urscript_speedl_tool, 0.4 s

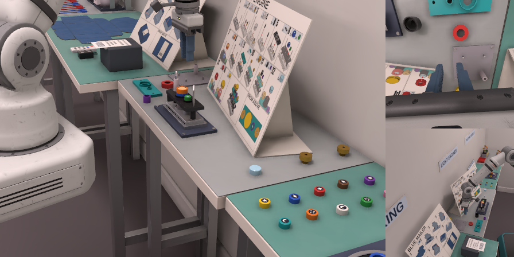R -6 382 1302, 3 100 1, -43 0 90, 24. Base. Camera 481, 1 42 91, 100 -2 0

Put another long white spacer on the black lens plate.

speedl(in_tool([-0.109, 0.125, 0.026, -0.06, -0.05, -1.51]), a=5)
rq_move(200)
set_base([0.000, 0.000, 0.000])
